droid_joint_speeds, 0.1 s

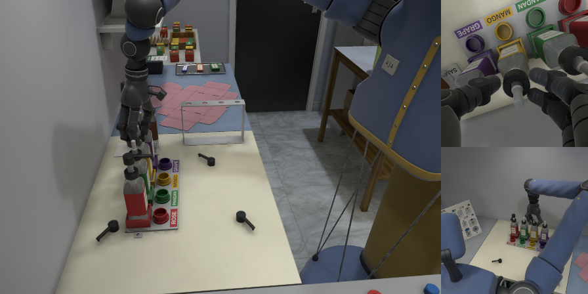R joints 116 30 -123 95 -67 16 98, 855 -200 194, 9 -1 -100, 58 81 4, 36, tips 0 -30 177, 15 29 178, -15 29 178. Torso joints 688. Base. Camera 848 684 710, -22 -80 -55, -96 26 0

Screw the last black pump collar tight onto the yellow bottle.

[0.10, 0.08, -0.16, 0.05, 0.30, 0.12, -1.78, 0.76, 0.000, 0.000, 0.000, 0.000, 0.000, 0.000, 0.000, 0.000, 0.000, -0.002, 0.000, 0.000, 0.00]
